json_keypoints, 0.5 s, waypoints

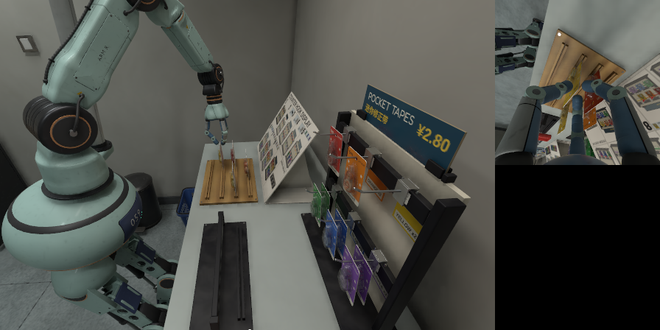R 330 314 109, 7 -20 -98, 100 -1 8, 18, tips 0 -17 147, 15 8 147, -15 9 147. Base. Camera 400 -563 530, 3 85 -53, 100 -5 -2
{"arm": {"points": [320.7, 337.9, 225.9, 310.6, 313.8, 107.3, 348.5, 313.6, 110.2], "thumb": [0.0, -17.1, 146.5], "index": [14.8, 8.1, 147.0], "middle": [-14.7, 8.5, 146.8]}, "base": [0.0, 0.0, 0.000]}

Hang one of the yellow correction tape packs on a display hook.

{"arm": {"points": [320.4, 337.8, 226.1, 318.0, 313.7, 108.0, 340.8, 313.6, 109.7], "thumb": [0.0, -8.8, 146.6], "index": [6.1, 3.6, 146.3], "middle": [-7.1, 3.9, 146.1]}, "base": [0.1, 0.4, 0.000]}
